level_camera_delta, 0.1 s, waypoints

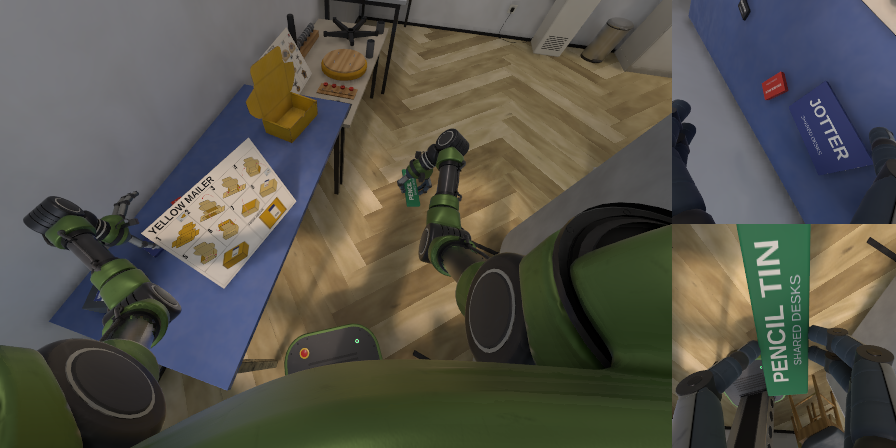R 297 754 574, 4 100 0, 100 -4 -1, 45, tips 0 -31 145, 12 31 146, -12 30 147. L -635 700 404, 8 71 70, 28 66 -70, 126, tips 0 92 134, 12 -91 135, -12 -91 135. Base. Camera 825, 0 87 49, 100 0 0

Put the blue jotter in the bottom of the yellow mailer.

R500501500501500499486t500517495i500486497m500487497 L490524502490441477500t500500500i500500500m500500500 B500500499
